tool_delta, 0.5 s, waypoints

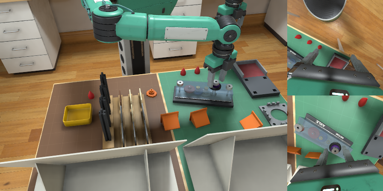R 245 580 688, 0 100 0, 84 0 54, 48. L 339 520 945, 0 100 0, 90 0 43, 110. Camera 673, -3 68 73, 100 5 0

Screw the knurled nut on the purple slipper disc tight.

R500500500500500447456 L500500500500500500500
